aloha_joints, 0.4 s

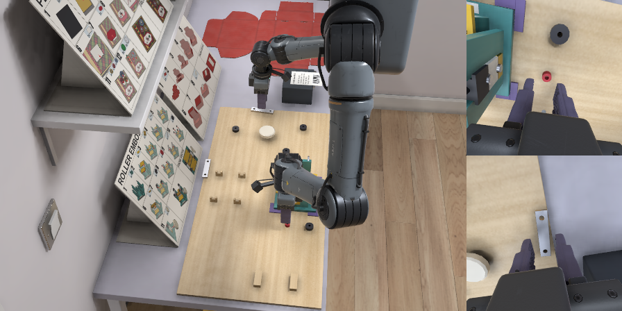R joints -14 2 25 82 -20 -70 -4, 290 -393 55, 0 0 -100, 0 -100 0, 32. L joints -5 31 -60 95 -24 -64 -94, 164 118 57, 0 0 -100, 0 100 0, 30. Torso joints 786. Base. Camera 108 1310 1498, 12 -70 -71, -99 -14 -3
[-0.085, 0.538, -1.049, 1.661, -0.421, -1.113, -1.639, 0.32, -0.236, 0.030, 0.430, 1.439, -0.354, -1.216, -0.078, 0.34, 0.786, 0.000, 0.000, 0.000]

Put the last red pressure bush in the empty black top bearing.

[-0.065, 0.533, -1.098, 1.598, -0.364, -1.063, -1.653, 0.32, -0.237, 0.029, 0.430, 1.440, -0.354, -1.216, -0.078, 0.34, 0.785, 0.000, 0.000, 0.000]
